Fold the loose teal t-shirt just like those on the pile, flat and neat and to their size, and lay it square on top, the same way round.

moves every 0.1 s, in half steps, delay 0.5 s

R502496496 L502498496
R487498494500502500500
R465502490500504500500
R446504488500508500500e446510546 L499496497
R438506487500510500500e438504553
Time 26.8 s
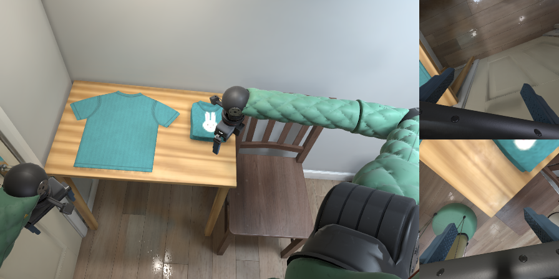C556 R541729402500600500560500580110e664659373 L416727332500600500441500420110e388680208

R433506487502510501500e437532537
R428506485502510501500
R421508479499510502500 L502496496
R413508480499512502500
R404510480500514500500
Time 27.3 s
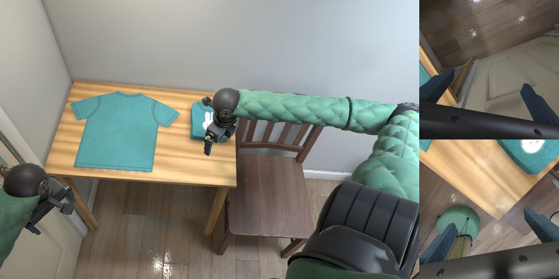C556 R533730401500600500563500578110e658660378 L416726331500600500441500420110e388680208

R399510480502514501500
R402512479502514501500
R404512478500512500500
R408510480499512502500
R415508483501512503500
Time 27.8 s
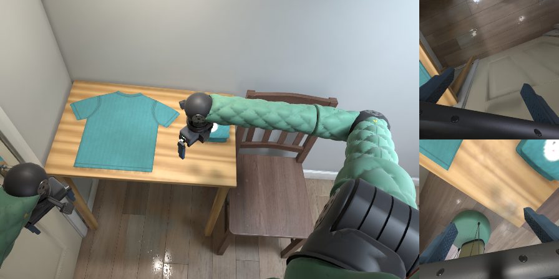C556 R512734397500600500571500571110e640676382 L416726332500600500441500420110e388680208

R424508483502512501500
R434506485500510500500
R447506487500508500500
R469502490
R489498495
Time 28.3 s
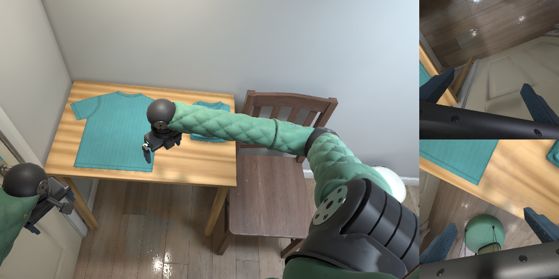C556 R486737392500600500579500562110e613697380 L416727332500600500441500420110e388680209

hold
hold
hold
hold
hold
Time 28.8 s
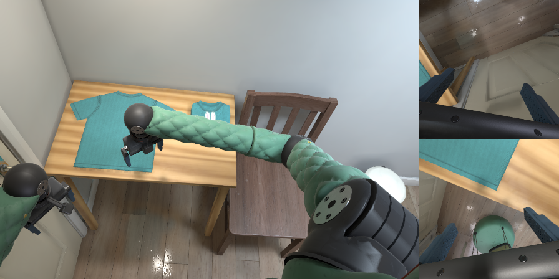C556 R472740390501600500583500556110e597705378 L416727332500600500441500420110e388680209

R502494496
hold
hold
hold
B501498500
B505493499
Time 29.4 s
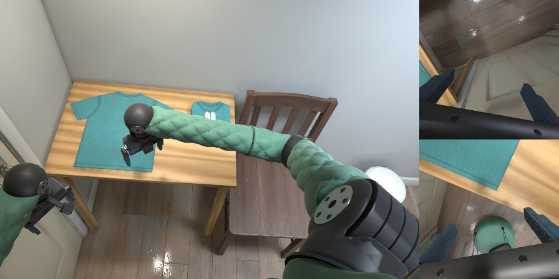C556 R472739390500600500583500556110e596705378 L416726332500600500441500420110e388680209

R501498498 B511486497
B516478496
B521471495
B525464494
B528460493
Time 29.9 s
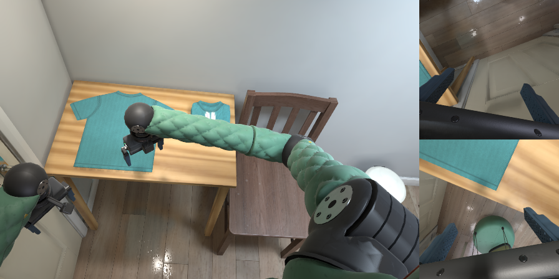C556 R472739390500600500583500556110e597705378 L416726332500600500441500420110e388680209

B531457492
B531456491
B531456492
B531456492
B530459492
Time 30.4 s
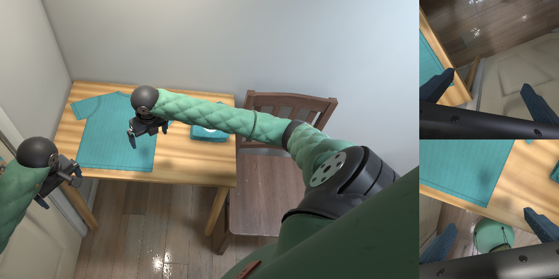C556 R475739409500600500584500555110e599705393 L418727353500600500439500421110e388680228

B526464493
B522470495
B517476496
B511484497
B505492498
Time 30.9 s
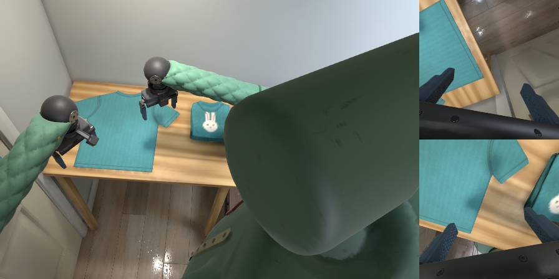C556 R482739440500600500585500552110e605705420 L423726385500600500437500423110e389680260

hold
hold
hold
hold
hold
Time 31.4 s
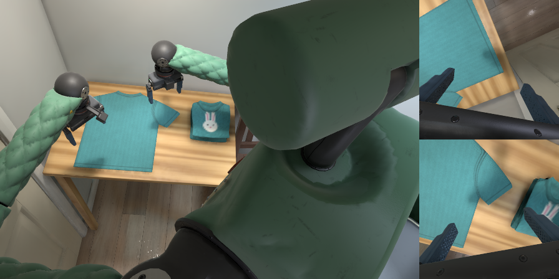C556 R486739457500600500586500551110e609705437 L426727403500600499436500424110e389680280

hold
hold
hold
hold
hold
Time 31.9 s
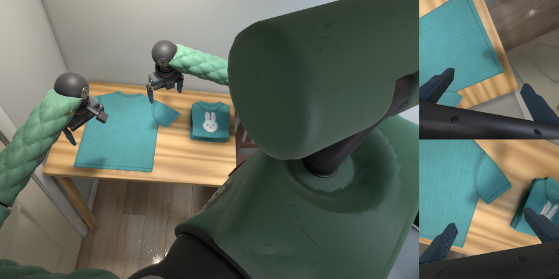C556 R486739457500600500586500551110e609705437 L426726403500600500435500424110e390680282

R487502499 L495508497500484500496
R473506501502500501494 L490520498500468500491
R464510501 L486526496500462500500
R461510500502500501495 L486524496500462500496
R456512500504500502500 L486524496500462500500
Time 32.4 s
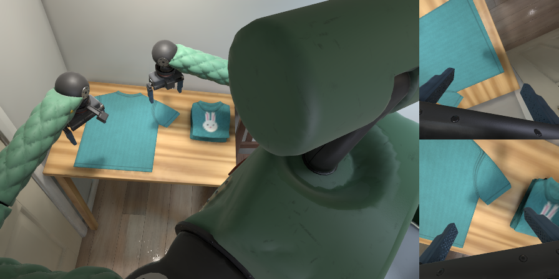C556 R486739457500600500586500551110e609705437 L426726403500600500435500424110e390680282

R453512501504500502496 L488522497502462501495
R450514499 L488520497502464501500e520526500
R448514503504500502495 L488522497500464500496
R444516503 L488524497500462500500
R441516504503500503495 L486524496500462500496
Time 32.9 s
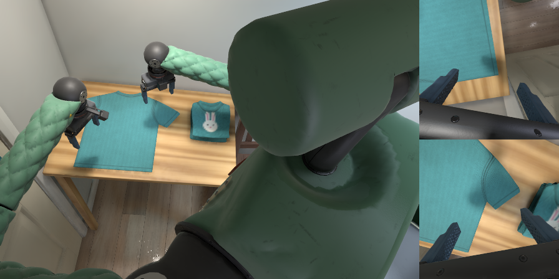C556 R478742458500600501586500551100e603707437 L423732403500600499460499408097e392684281

R437518502503500503500 L486524496502462501500
R437516502505500503494 L486522496502462501495
R436518501 L488524497500462500500
R435516503504500502495 L486522496500464500496e522524506
R435520503505500504500 L486524496500462500500e522526504
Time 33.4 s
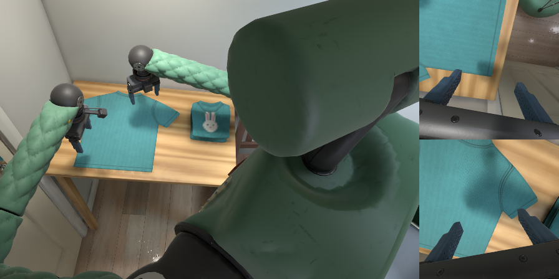C556 R464747459499600503586500551086e590710436 L420739403501600499494499400084e396690279

R436518501505500504494 L486522496501462503496e520522505
R433520502 L488522497501462503500e519520507
R432518504504500502495 L488522497500464500495e521520507
R433520502505500503500 L486524496500462500500
R434516505505500503495 L488524497500462500496
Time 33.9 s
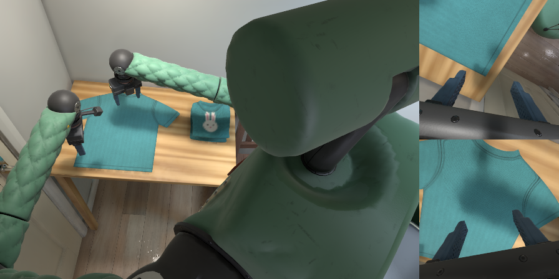C556 R446752460497600506586500551075e574712434 L416746402501600500528499404075e400696277

R437518502503500503500 L488522497502464501500
R437516502503500503495 L488522497502464501495
R440518501504500502500 L486524496500462500500
R441516504504500502496 L487522499500462500496
R446516504504500502500 L487522499500462500500e525520512
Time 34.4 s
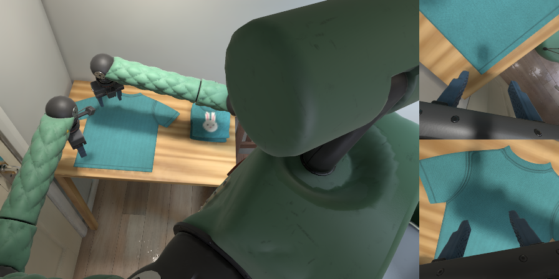C556 R429759462495599509586500551059e557712432 L412753402500600500560499420062e405701276

R446514502503500503496 L488524497499462502496e525522512
R449514501503500503500 L490524498499464502500e523518513
R454512503504500502496 L487522499502464501495e521516512
R457510502504500502500 L488522497502462501500e523516513
R460510501504500502500 L488522497500462500496e522516514
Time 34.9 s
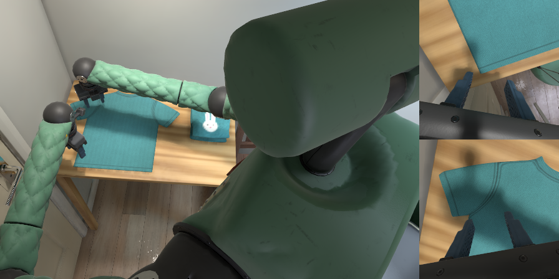C556 R412764463494599512586500551050e541710428 L408760402501600500584499445053e410706275

R464508501 L487524499499462502500e523514517
R471508502502500501500 L489522499499464502500
R482500501 L495512497500478500500
R498498499502500501497
hold
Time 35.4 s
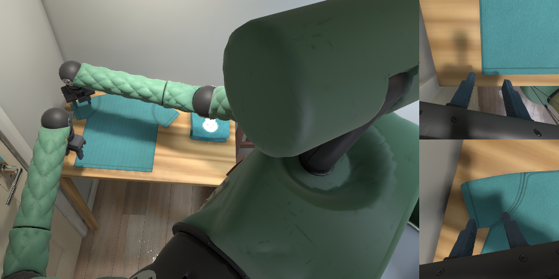C556 R399769464492599514586500550042e528706425 L405767402500600500597500477040e416712275

hold
hold
hold
hold
R501496498
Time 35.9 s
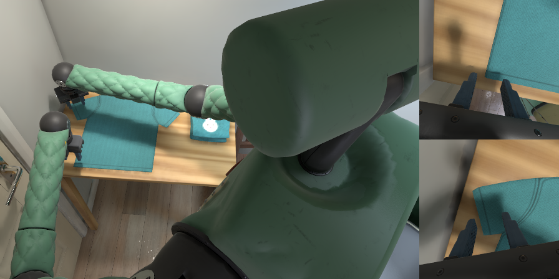C556 R394771464492598515586499551042e521704423 L403771402501600500600499497040e420714276

hold
R503496499 L503494499
hold
L503494499
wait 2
R498506499 L503508497
